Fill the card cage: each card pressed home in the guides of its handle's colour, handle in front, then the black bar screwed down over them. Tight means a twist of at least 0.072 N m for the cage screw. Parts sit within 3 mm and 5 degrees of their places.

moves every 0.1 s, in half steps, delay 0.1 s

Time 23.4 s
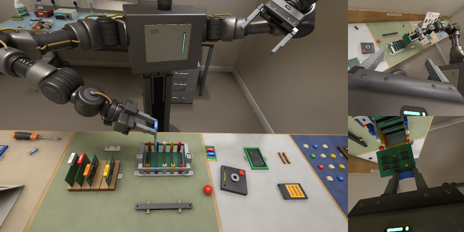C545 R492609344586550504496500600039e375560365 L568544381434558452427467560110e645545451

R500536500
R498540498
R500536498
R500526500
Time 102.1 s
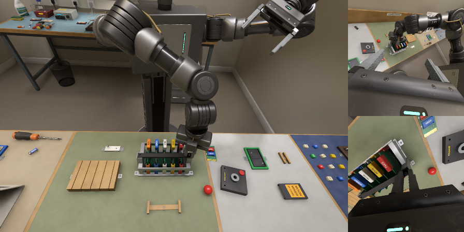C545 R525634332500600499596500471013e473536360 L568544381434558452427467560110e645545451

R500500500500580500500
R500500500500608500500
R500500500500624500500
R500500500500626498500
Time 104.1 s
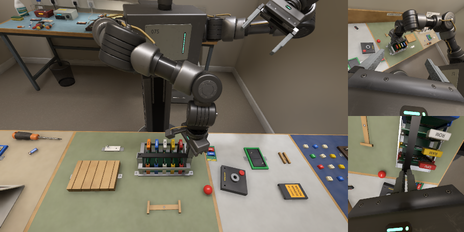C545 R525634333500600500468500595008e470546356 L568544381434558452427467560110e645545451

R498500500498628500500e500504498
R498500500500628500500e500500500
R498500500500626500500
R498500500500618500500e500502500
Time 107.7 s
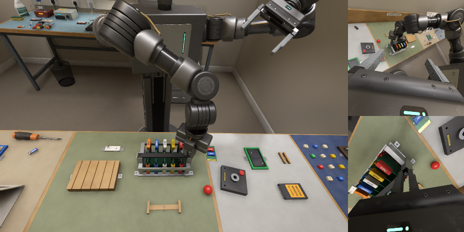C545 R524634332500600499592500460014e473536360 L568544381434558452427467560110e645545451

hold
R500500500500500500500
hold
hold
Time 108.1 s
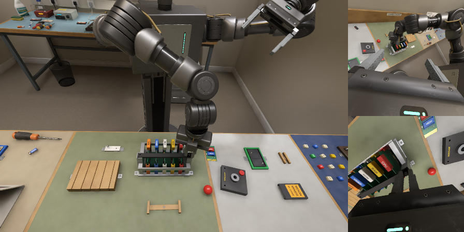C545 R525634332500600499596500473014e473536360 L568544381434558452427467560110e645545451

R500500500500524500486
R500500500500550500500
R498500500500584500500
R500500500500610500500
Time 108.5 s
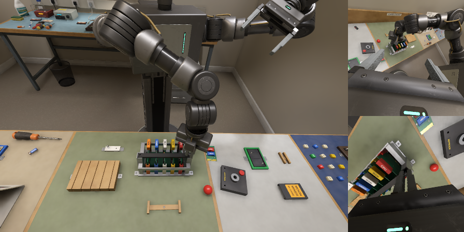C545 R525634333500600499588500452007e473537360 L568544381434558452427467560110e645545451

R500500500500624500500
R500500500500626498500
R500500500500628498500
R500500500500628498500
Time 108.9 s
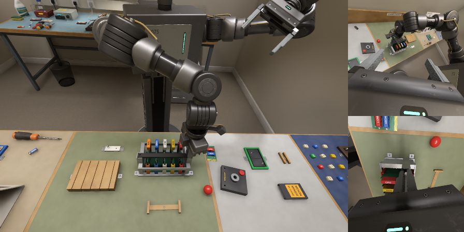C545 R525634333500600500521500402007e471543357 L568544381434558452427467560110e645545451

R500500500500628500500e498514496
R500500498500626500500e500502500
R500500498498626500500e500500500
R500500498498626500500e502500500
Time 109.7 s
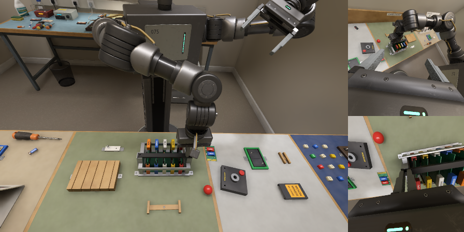C545 R525634333500600500400500502007e470546356 L568544381434558452427467560110e645545451

R500500498500626500500e500500500
R498500498500626500500e500500500
R498500498500628500500e502500500
R498500498500628500500e502500500
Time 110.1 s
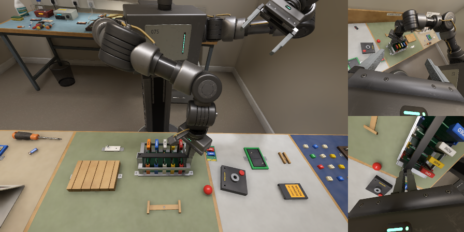C545 R525634333500600500439500579007e470546356 L568544381434558452427467560110e645545451

R498500498500628500500e500498500
R498500498498628500500e500498500
R498500498498628500500e502500500
R498500500500626500500e500500500
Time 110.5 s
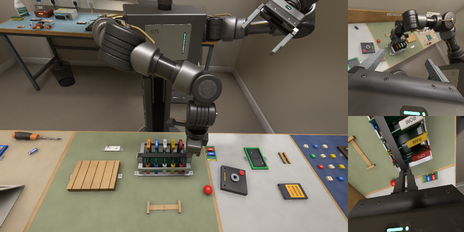C545 R525634333500600500524500597007e470546356 L568544381434558452427467560110e645545451

R498500500500628500500e500500500
R498500500500618500500
R498500500500578500500e500506498
R498500500500532500500
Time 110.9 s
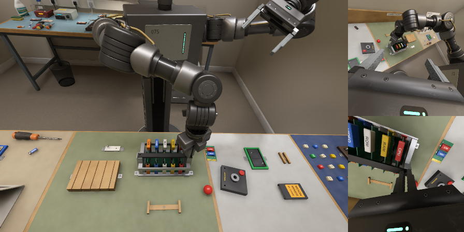C545 R525634333500600500588500547007e470547355 L568544381434558452428467560110e645545451

hold
hold
R500500500500478500510
R500500500500450500506
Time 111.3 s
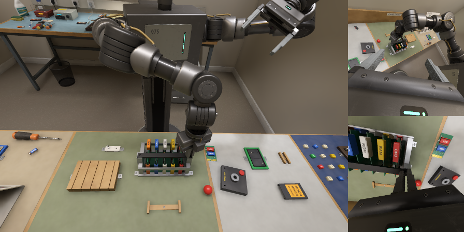C545 R525634333500600500591500542007e470547355 L568544381434558452427467560110e645545451

R500500500500416500500
R500500500500390500500
R500498500500376500500e509468513
R500498500500372500500
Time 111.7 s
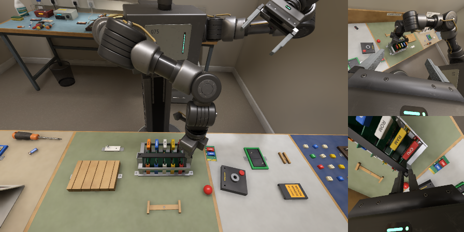C545 R525634332500600500548500588013e471544356 L568544381434558453427467560110e645545451

R500498502500372500500
R500500502500374500500
R498500500500372500500e504492504
R498500500500374500500e498504498
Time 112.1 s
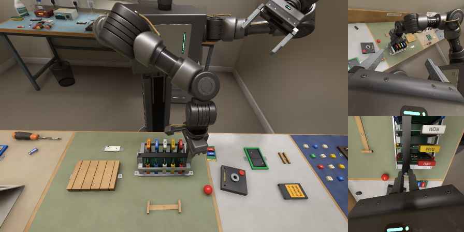C545 R525634333500600500461500592013e472538359 L568544381434558452428467560110e645545451

R500500498500374500500e496508496
R500500498500374500500
R500500500500372500500e502496502
R500498502500372500500e500500500
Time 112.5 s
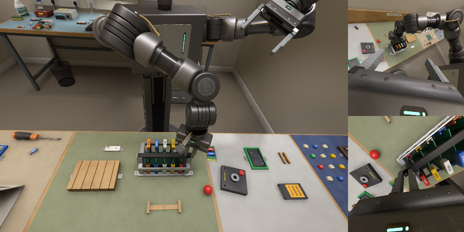C545 R525634332500600500404500528013e473538359 L568544381434558453427467560110e645545451

R500498502500372500500e498502498
R498500500500374500500e498502498
R498500500500374500500e500500500
R500500500500372500500e500498502
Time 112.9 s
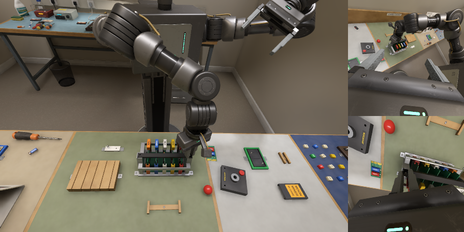C545 R525634333500600500418500442013e472538359 L568544381434558452427467560110e645545451

R500500500500372500500e500498502
R500500500500374500500e500500500
R500500500500374500500e496502498
R500500500500372500500e498502498
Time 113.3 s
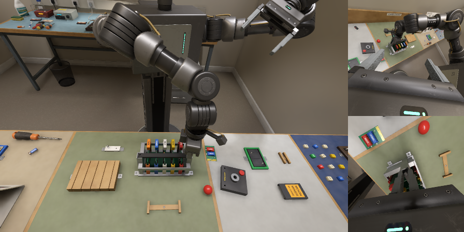C545 R525634333500600500494500400013e473538359 L568544381434558452428467560110e645545451

R498500500500372500500e500498500
R500500500500372500500e504492504
R500498500500372500500
R500498500500380500500
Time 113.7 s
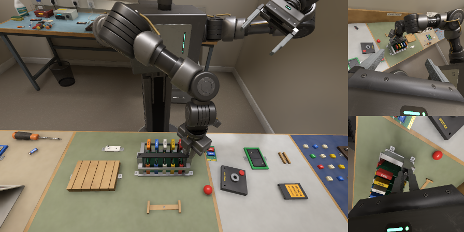C545 R525634332500600500574500433013e473538359 L568544381434558452427467560110e645545451

R500498502500422500500
R500500502500468500500
hold
hold
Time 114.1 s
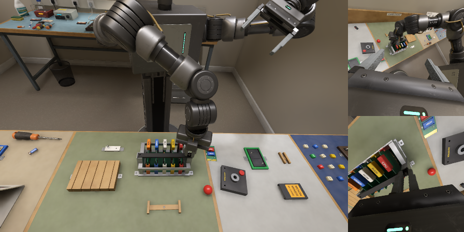C545 R525634333500600499596500474013e474534361 L568544381434558452427467560110e645545451

hold
R500500500500520500486
R500500500500542500500
R500500500500578500500
R500500500500606500500
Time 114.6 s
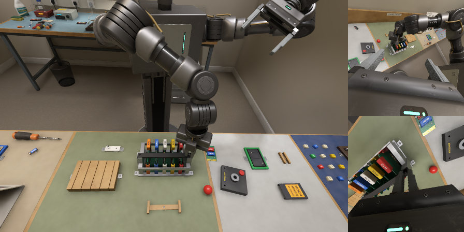C545 R525634333500600500592500461008e474535361 L568544381434558452427467560110e645545451

R500500498500622500500
R500500498500626500500
R500500498500628498500
R500500498498628498500
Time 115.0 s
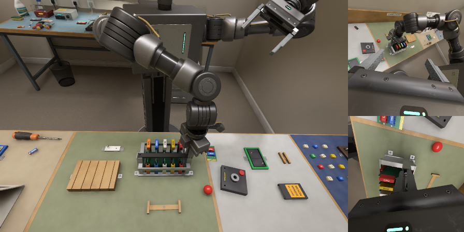C545 R525634333499600500535500406007e472541358 L568544381434558452427467560110e645545451

R500498500498628500500
R500498500500626500500e495518494
R500498500500626500500e496506498
R500498500498626500500e498500500
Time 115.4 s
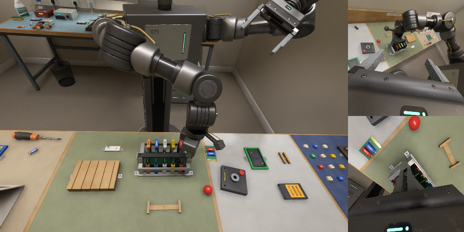C545 R525634333500600500448500414007e470546356 L568544381434558453427467560110e645545451

R500498500498628500500e500500500
R500498500500626500500e500494502
R500498500500626500500e502494502
R500498500500628500500e498500500
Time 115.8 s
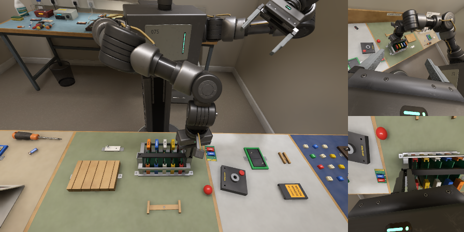C545 R525634333500600500401500486007e470546356 L568544381434558452427467560110e645545451

R500498500500628500500e498500500
R500498500500628500500e498500500
R500498500500626500500e500500500
R500498498498628500500e500500500
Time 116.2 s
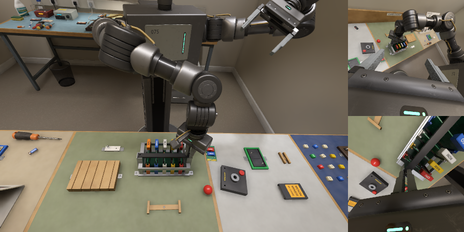C545 R525634333500600500427500569007e470546356 L568544381434558452427467560110e645545451

R500498498498628500500e498500500
R500498498500628500500e500494502
R500498500500628500500e500494502
R500498500500628500500e500500500
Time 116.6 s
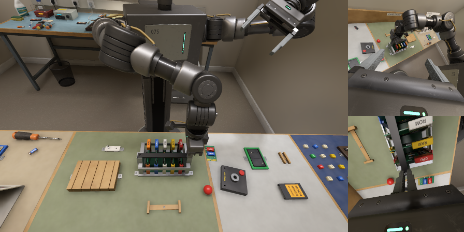C545 R525634333500600500508500600007e470546356 L568544381434558452427467560110e645545451

R500498500500628500500e498500500
R500498500500620500500
R500498500498578500500
hold
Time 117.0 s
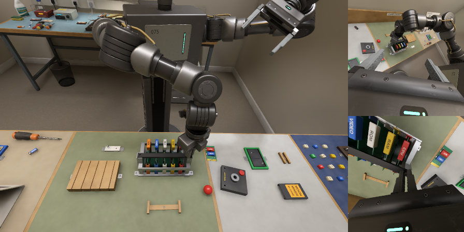C545 R525634333499600500582500557007e470547356 L568544381434558452427467560110e645545451

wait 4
R500496500
hold
hold
R500496500500466500510
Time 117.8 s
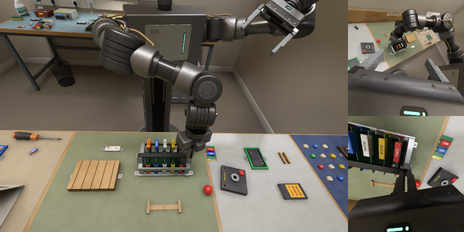C545 R525634333499600499589501545007e470548355 L568544381434558453427467560110e645545451

R500496500500430500506e503478506
R498498500500398500500
R498500500500384500500
R500500500502374500500e509470513
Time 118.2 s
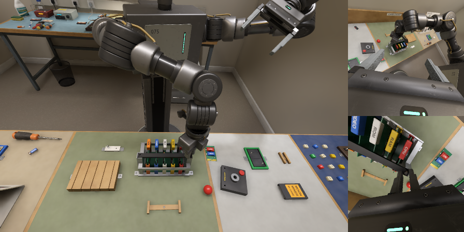C545 R525633332500600499564501577013e471545356 L568544381434558452427467560110e645545451

R500500500502372500500
R500500502500374500500
R498500502500374500500e503486506
R498500500500374500500e502492504
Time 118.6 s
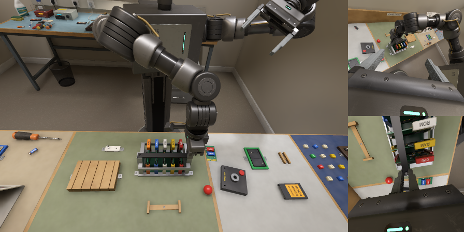C545 R525633332500600500480500598013e472539359 L568544381434558452427467560110e645545451

R498500498500372500500e504498502
R500500500500374500500e500502500
R502500500500372500500e498506498
R500500500500374500500e498504498
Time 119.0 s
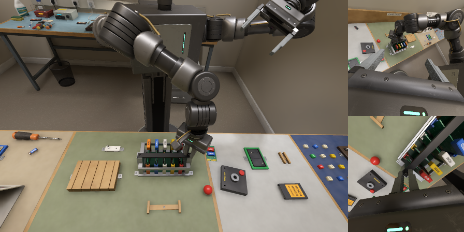C545 R524634332500600500411500545013e473538359 L568544381434558452427467560110e645545451

R498500500500372500500e500498500
R500500500500374500500e500496502
R500500500500372500500e500498502
R500500500500372500500e498500500
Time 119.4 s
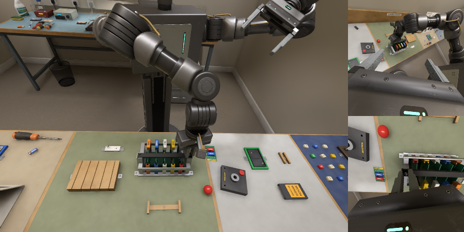C545 R525634332500600500409500459013e473538359 L568544381434558452427467560110e645545451

R500498500500374500500e498498500
R500498500500374500500e498498500
R498500500500382500500e500498500
R500500500500422500500
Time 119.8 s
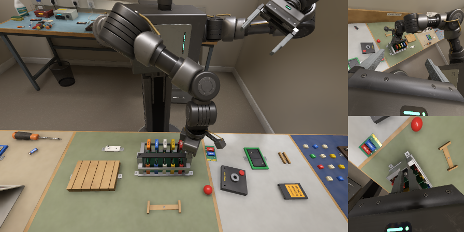C545 R525633332500600500475500403013e473538359 L568544381434558452427467560110e645545451

hold
hold
hold
R498500500500500500486
hold
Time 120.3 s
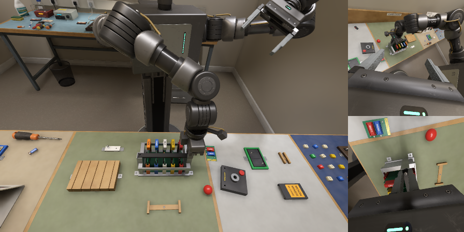C545 R525634332500600500510500400013e473538359 L568544381434558452427467560110e645545451

hold
hold
R500498500500508500500
R500498500500548500500
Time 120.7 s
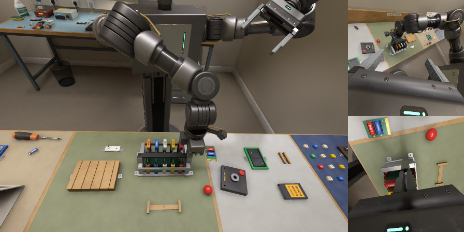C545 R524634333500600500510500400007e473538359 L568544381434558452427467560110e645545451

R500498500500592500500
R500498498498620500500
R500498498498626500500
R500498498498628498500
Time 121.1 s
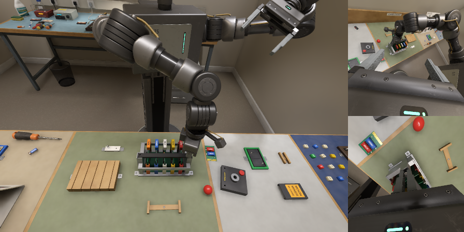C545 R524634333499600500458500409007e472541358 L568544381434558452427467560110e645545451

R500498498498628498500
R500498498500628500500e494514495
R500498498500628500500e502498502
R500498498498626500500e502494502
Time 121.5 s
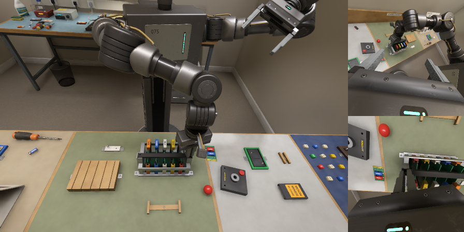C545 R525634333500600500403500477007e470547355 L568544381434558452427467560110e645545451

R500498498498626500500e500498500
R500498498500628500500e500500500
R498498498500628500500e500500500
R498498498500626500500e502494502
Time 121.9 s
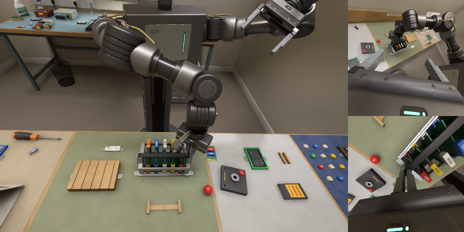C545 R525634333500600500421500562007e470546356 L568544381434558452428467560110e645545451

R498498498500628500500e504494502
R498498498498626500500e500498500
R498498498498626500500e500498500
R498498500500628500500e500500500
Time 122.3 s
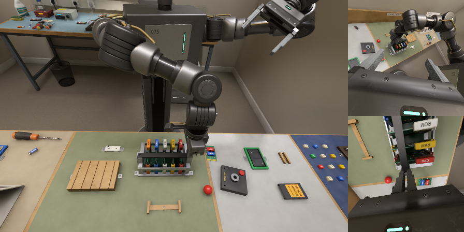C545 R525634333500600500499500600007e470546356 L568544381434558452427467560110e645545451

R500498500500626500500e500502500
R500498498500628500500e502502500
R500498498500620500500
R498498500500578500500
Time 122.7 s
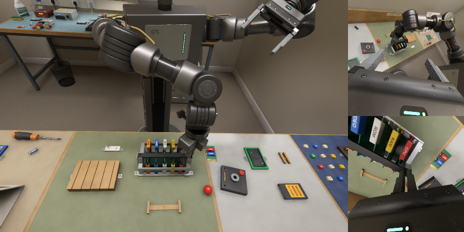C545 R525634333500600500577500563008e470547356 L568544381434558452428467560110e645545451

hold
hold
R498498502500500500500
hold
hold
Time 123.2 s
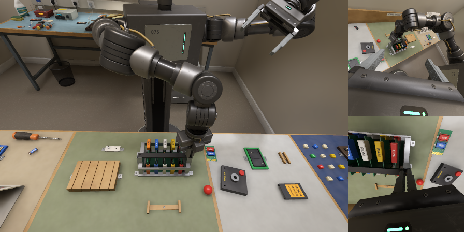C545 R525634332500600500594500533007e470548355 L568544381434558452428467560110e645545451

hold
R498498502500500500510
R498498502500500500509
hold
R500500500
hold
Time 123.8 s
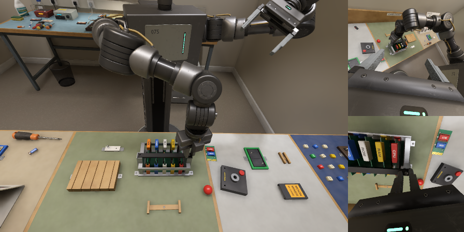C545 R524633333500600500594500533016e470548355 L568544381434558452428467560110e645545451

hold
hold
hold
hold
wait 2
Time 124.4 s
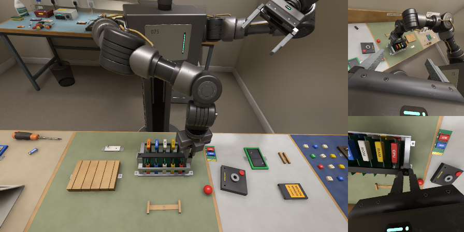C545 R525634332500600500594500533016e470548355 L568544381434558452427467560110e645545451

R500500502
hold
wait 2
R500486500e502484504
R496470500500496500500
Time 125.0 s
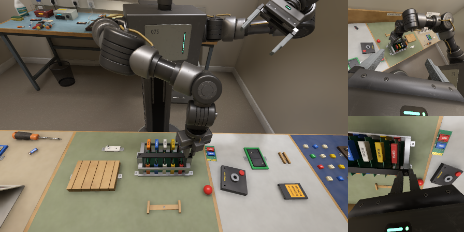C545 R525634333500600500594500533016e470548355 L568544381434558452427467560110e645545451

R484464505498474500500
R469470509498448500500
R455482512496424498500
R445494513496412498500e435466488
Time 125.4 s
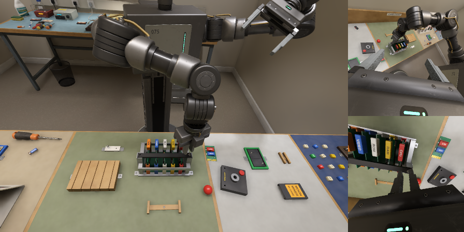C545 R522628333500600499587500550016e466542355 L569544381434558452428467560110e645545451

R440498515496404500500e432464492
R440500515496402500500e436468494
R442500515496402500500e438472497
R442498515494404501500
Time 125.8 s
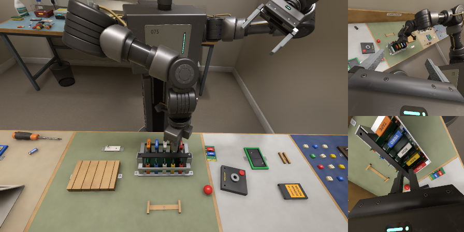C545 R510627336503600497539502592016e452535353 L568544381434558453428467560110e645545451

R440498515494404501500
R440500517494402501500
R440500515492402503500e443474507
R442500515492404503500e447474509
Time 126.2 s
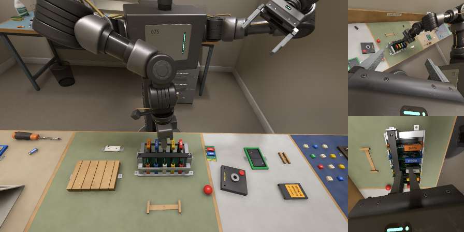C545 R498627339505600495471507595016e440531353 L568544381434558452428467560110e645545451

R442498515492402503500e447476509
R442500515490402503500
R440500515490402505500
R440500515490402505503e433508504
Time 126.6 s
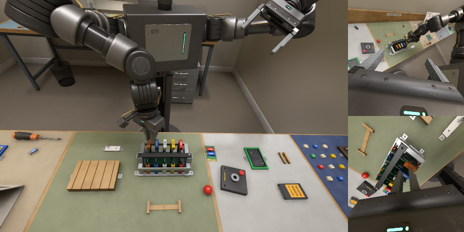C545 R487627342508599492417511555016e428526355 L568544381434558452428467560110e645545451

R442498515489402507500
R442500517487404507500e429516506
R442500515487404507500e427518508
R440500515487404507500
